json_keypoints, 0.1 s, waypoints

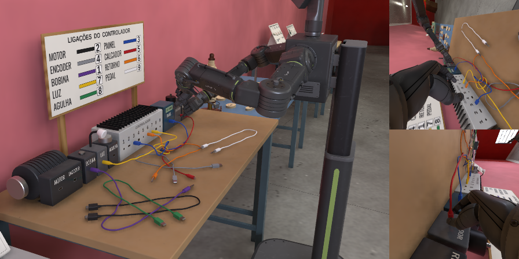R 631 -95 50, 76 7 -65, -8 100 1, 2, tips 13 29 104, 14 50 106, 5 38 53, -9 37 47, -19 35 43. L 452 370 241, 57 -5 -82, 9 100 0, 18, tips 12 -18 104, 13 -60 106, 6 -37 62, -8 -34 55, -18 -33 50. Base. Camera -146 1685 652, 35 -88 -33, -92 -38 2
{"right": {"points": [540.5, -103.3, 127.9, 632.3, -105.8, 49.8, 630.5, -84.2, 50.1], "thumb": [12.6, 29.4, 104.5], "index": [13.6, 49.8, 105.9], "middle": [5.5, 37.5, 52.6], "ring": [-8.8, 36.5, 46.9], "little": [-18.8, 35.4, 42.7]}, "left": {"points": [383.3, 375.7, 339.5, 453.4, 388.8, 241.2, 450.2, 351.1, 241.1], "thumb": [12.3, -18.2, 104.5], "index": [12.9, -60.2, 105.6], "middle": [5.6, -37.1, 62.4], "ring": [-8.4, -33.8, 55.5], "little": [-18.0, -33.2, 49.7]}, "base": [0.0, 0.0, 0.000]}

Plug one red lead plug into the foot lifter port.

{"right": {"points": [545.6, -103.1, 126.6, 636.6, -105.3, 47.8, 635.2, -85.4, 48.1], "thumb": [12.8, 40.5, 100.7], "index": [15.3, 37.6, 101.7], "middle": [5.5, 37.5, 53.1], "ring": [-8.9, 36.7, 47.6], "little": [-18.5, 35.5, 42.7]}, "left": {"points": [382.8, 375.7, 339.8, 453.0, 387.9, 241.4, 449.8, 350.7, 241.6], "thumb": [13.1, -19.2, 104.6], "index": [12.8, -60.3, 105.5], "middle": [5.5, -37.1, 62.4], "ring": [-8.4, -33.8, 54.8], "little": [-17.8, -33.2, 49.7]}, "base": [0.0, -0.1, 0.000]}
